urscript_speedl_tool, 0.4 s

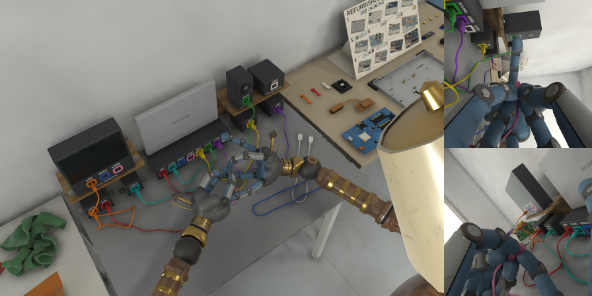R -33 1028 708, -97 -22 -8, -22 97 5, 4, tips 0 -11 163, 115 0 177, 0 13 163, -116 0 177. L -36 1030 681, 40 -4 91, -59 -78 23, 3, tips 0 10 177, 10 -1 178, 1 -13 178, -12 1 178. Base. Camera 1184, -4 80 60, 100 5 0

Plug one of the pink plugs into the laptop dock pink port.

speedl(in_tool([0.000, 0.000, 0.000, 0.00, 0.00, 0.00]), a=5) # right
rq_move(255) # right
set_thumb([0.000, 0.000, 0.000]) # right
set_index([0.000, 0.000, 0.000]) # right
set_middle([0.000, 0.000, 0.000]) # right
set_ring([0.000, 0.000, 0.000]) # right
speedl(in_tool([-0.002, -0.005, 0.001, 0.00, 0.00, 0.00]), a=5) # left
rq_move(255) # left
set_thumb([0.000, 0.010, 0.007]) # left
set_index([0.015, 0.000, 0.012]) # left
set_middle([0.001, -0.018, 0.014]) # left
set_ring([-0.017, 0.000, 0.015]) # left
set_base([0.000, 0.000, 0.000])
